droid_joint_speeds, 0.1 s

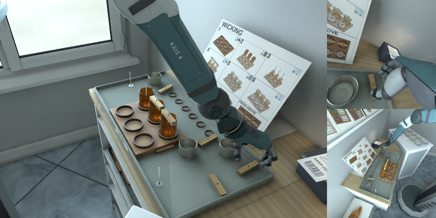R joints 8 94 54 -8 12, 736 -76 57, 7 11 -99, 95 -30 3, 47, tips 15 16 124, 21 78 126, 4 78 125. Torso joints 936. Camera 426 -598 627, 11 81 -58, 99 -13 0

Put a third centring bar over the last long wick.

[0.00, 0.32, -0.41, 0.08, 0.00, 0.51, 0.000, 0.000, 0.000, 0.000, 0.000, 0.000, 0.000, 0.000, 0.000, -0.001]
